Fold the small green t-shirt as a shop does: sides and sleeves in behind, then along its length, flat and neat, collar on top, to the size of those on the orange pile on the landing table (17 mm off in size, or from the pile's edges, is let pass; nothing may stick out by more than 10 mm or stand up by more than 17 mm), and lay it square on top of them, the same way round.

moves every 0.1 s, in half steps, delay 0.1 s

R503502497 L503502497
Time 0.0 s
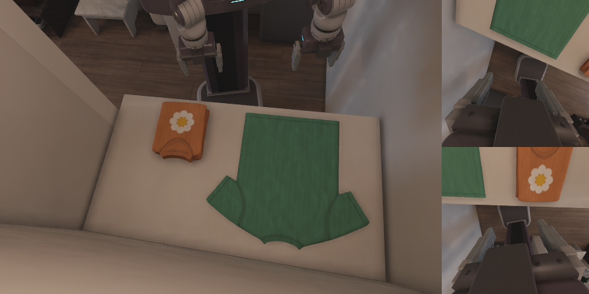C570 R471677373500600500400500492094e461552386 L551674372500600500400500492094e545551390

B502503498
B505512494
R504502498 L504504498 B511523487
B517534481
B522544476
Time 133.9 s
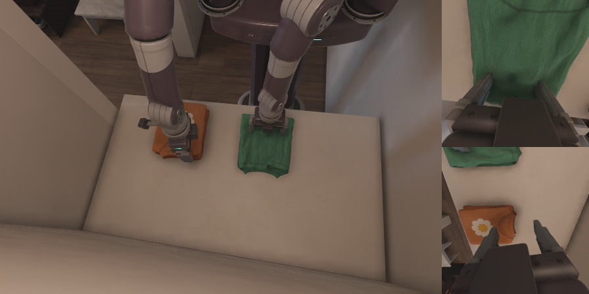C570 R460689315500600500502500400076e468569344 L522727343500600500401500514094e535603353

R468492520500522500500
R472492518500520503500
R476492517500518503500
R479494514500514500500
R488498508500508500500
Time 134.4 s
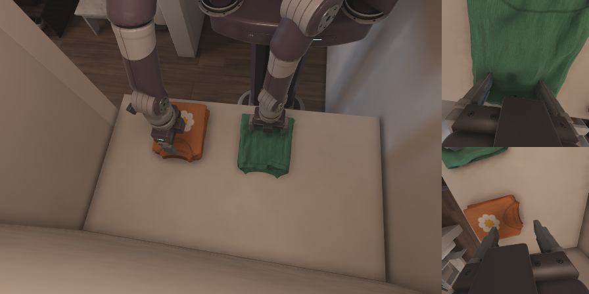C570 R451686320500600500482500402076e463566348 L522727343500600500401500513094e535603353

hold
hold
hold
hold
hold
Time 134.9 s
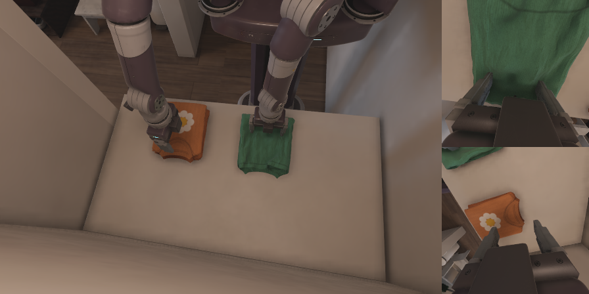C570 R449686321500600500478500402076e462566349 L522727343500600500401500514094e535603353

hold
L502504501
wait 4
L497504503
L492504506
L488502508
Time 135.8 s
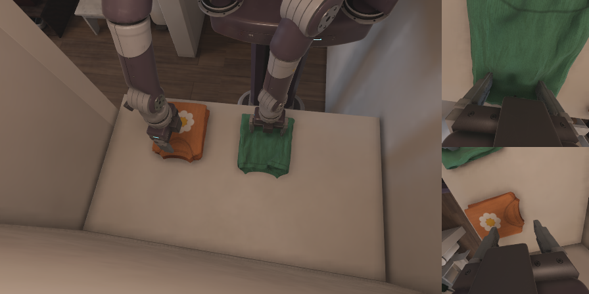C570 R449686321500600500478500402076e462566349 L522727343500600500401500513094e534603353

L486502511
L484504513
L483504514
L482502516
L480504518
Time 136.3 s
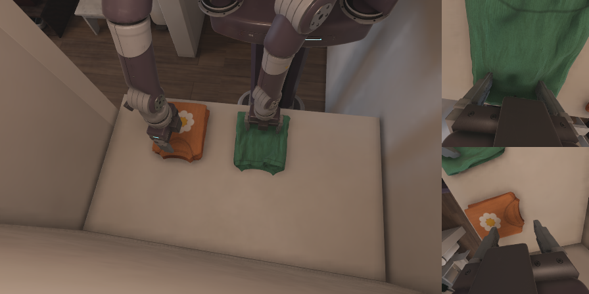C570 R449686321500600500478500402076e462566349 L518728345500600500401500513094e532603355

L482504519500498503500
L482502519
L482502519
L482504522500500500500
L484504523
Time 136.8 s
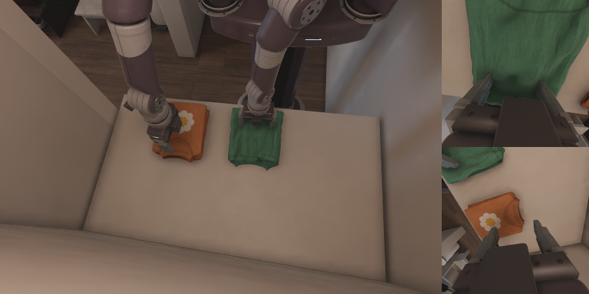C570 R449686321500600500478500402076e462566349 L513728350499600500401499513094e528603359

L485502524
L485502524
L488504524
L490504525
L491502526
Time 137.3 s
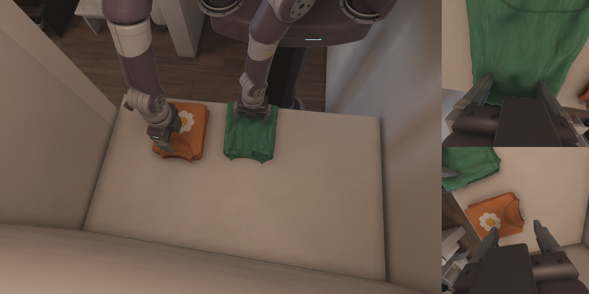C570 R449686321500600500478500402076e462566349 L509728356500600499401500513094e525604364

L493502525
L494504523
L495504525
L495504525
L497504523
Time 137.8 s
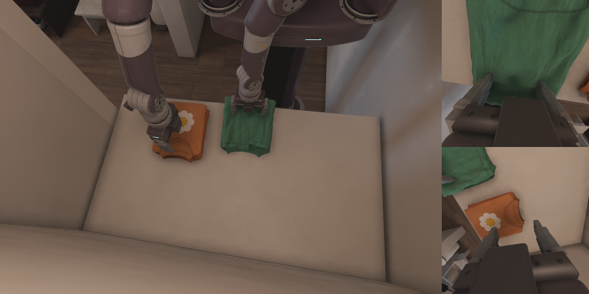C570 R449686321500600500478500402076e462566349 L507728362500600499401500513094e523603368

L499504523
L501504521
L502504517
L501504511
hold
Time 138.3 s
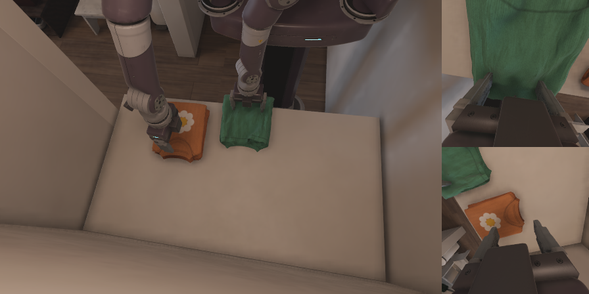C570 R449686321500600500478500402076e462566349 L506728367500600499401500513094e522603372

hold
hold
L502482501
L503464500
R502500501 L504458495503504500500
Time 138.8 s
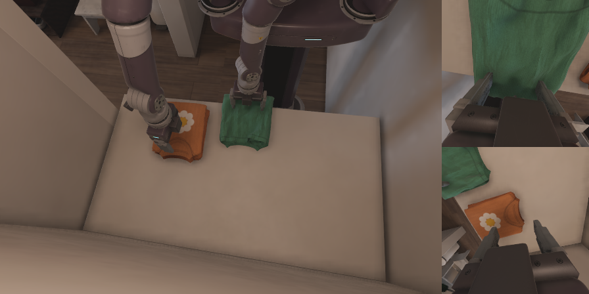C570 R449686321500600500478500402076e462566349 L506725367499600499401500513094e522602373

L509460489503508500500
L516464480500516500500
L528470469498522499500
L545474454500528500500
L558476442500530500500
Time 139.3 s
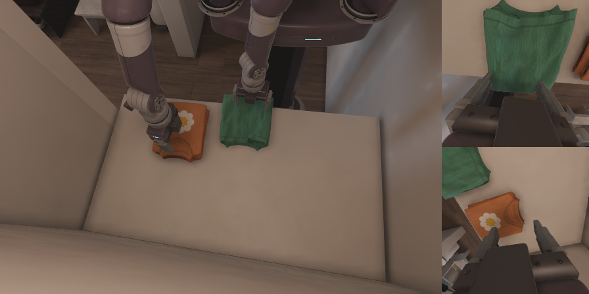C570 R449686321500600500478500402076e462566349 L512714360499600501404499529094e529590367

L567478431498530499500
L572478427498532499500
L572478427498532499500
L568478429498532499500
L566478432498532499500
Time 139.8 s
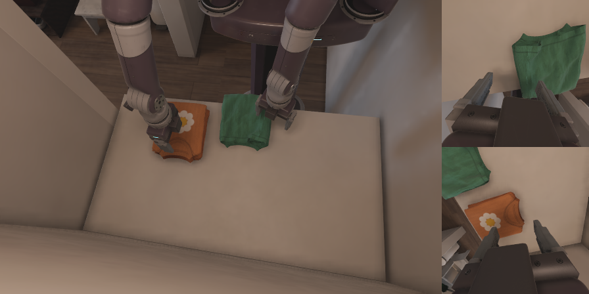C570 R449686321500600500478500402076e462566349 L528708343499600501415499553094e541585357

L564478434500532497500
L563478435498532496500
L562480434497530497500
L559482437498528499500
L557482440498528499500
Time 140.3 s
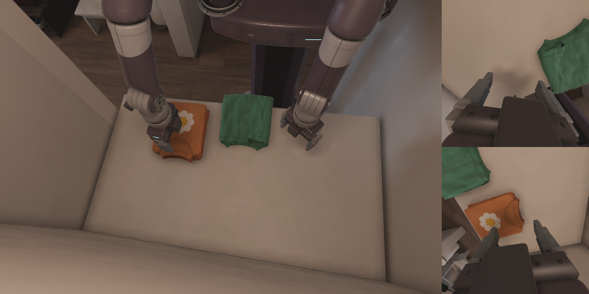C570 R449686321500600500478500402076e462566349 L544702326499600501434499575094e555580347

L554482443498528499500
L550484445498526499500
L546488450500522497500
L541490456500520497500
L536492462498518499500
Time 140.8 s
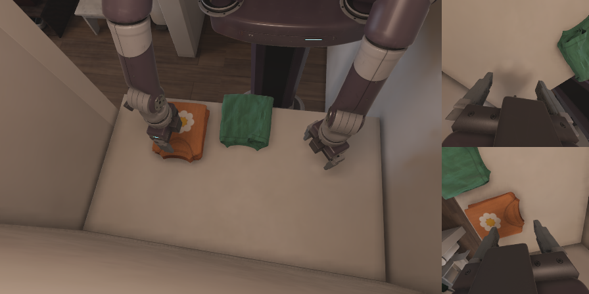C570 R449686321500600500478500402076e462566349 L557697310499600501455498589094e567579340

L531492468498514499500
L518496481498508499500
hold
hold
hold
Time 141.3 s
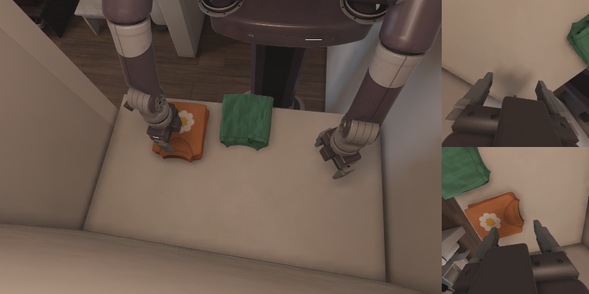C570 R449686321500600500478500402076e462566349 L561696306500600501462499592094e570579339

B497500500
B489498500
B477496500
B465494500
B454492500
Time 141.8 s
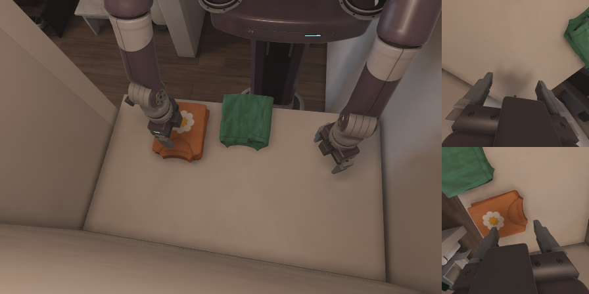C570 R449686327500600500478500402076e462566353 L561697312500600501462499592094e569579344

B446491500
B440490500
B437489500
B436489500
B438490500
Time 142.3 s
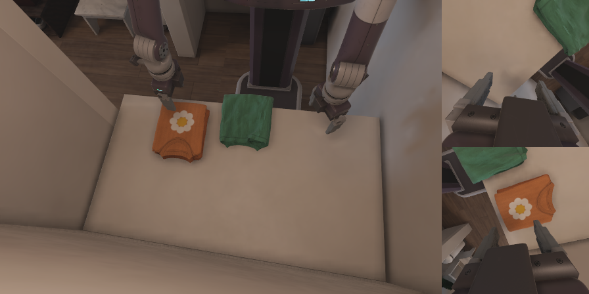C570 R448686362500600500478500402076e461566390 L560696347500600501462499592094e568579380

B443490500
B450491500
B458493500
B468495500
B480497500
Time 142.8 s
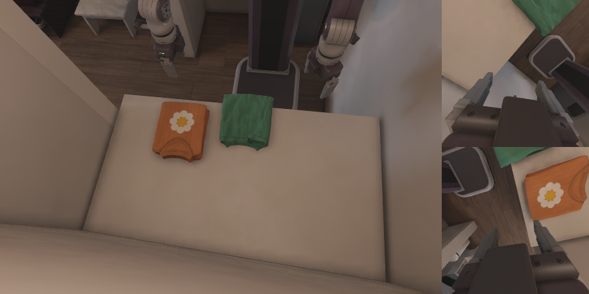C570 R447686387500600500478500402076e460566412 L559696372500600500462500592094e568579403

hold
hold
R502504494 B500500500
R511506499497500500500
R520506504493502502497
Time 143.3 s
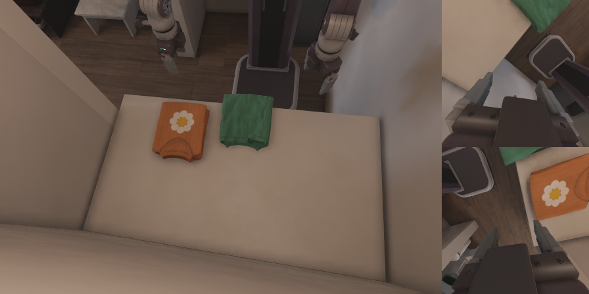C570 R448686389500600500478500402076e460566418 L559696374500600501462499592094e568579408

R527508502490504502500
R531512497490502502500
R534514497489502501500
R533512498487504503500
R521508499
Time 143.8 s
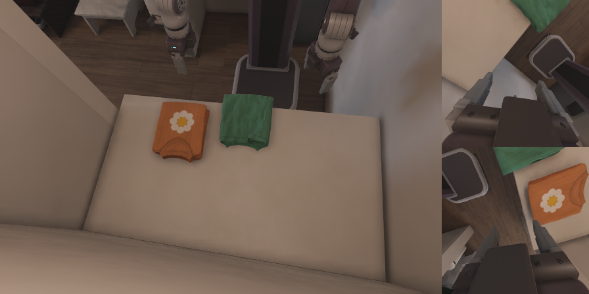C570 R456689389497599490475489404073e465566416 L559696375500600501462499592094e568579408

hold
R503502500500500500497
R513506500494500501500
R527510499489502504500
R533514498485500503500
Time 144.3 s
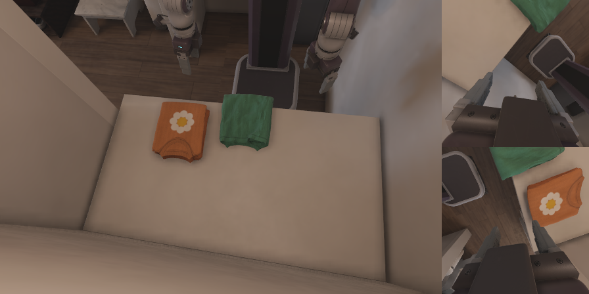C570 R459690388496599486475486404070e467567415 L559696375500600501462499592094e568579408

R535516498482494503500
R535516498479490504500
R533516498479490504500
R531518497477490502500
R531520497477490502500
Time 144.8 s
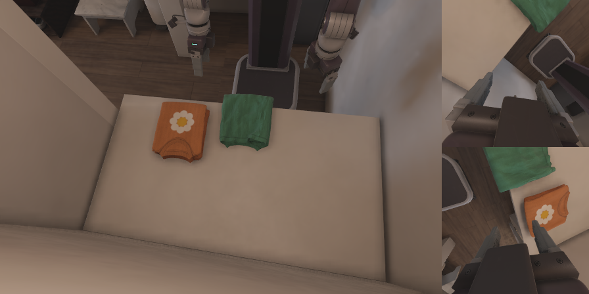C570 R468694387494595469481468407070e472570412 L559696375500600501462499592094e568579408

R534522497476490504500
R537524496476492504500
R540526499476492504500
R542530499475494503500
R546532501473496501500
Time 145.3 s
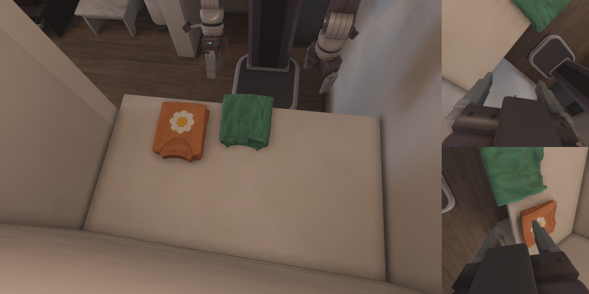C570 R477700386494586449490448415070e479581406 L559696375500600501462499592094e568579408

R547534502473496501500
R547538502475494503500
R547538502475494503500
R544538503475496503500
R540536505475498503500
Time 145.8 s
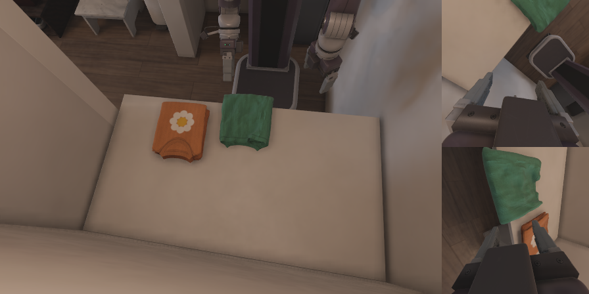C570 R490710386495571430495430429070e494603401 L559696375500600501462499592094e568579408

R539536503475500503500
R537534502475502503500e551546601
R536532504477504502500
R535532508476506501500
R531532510479506501500
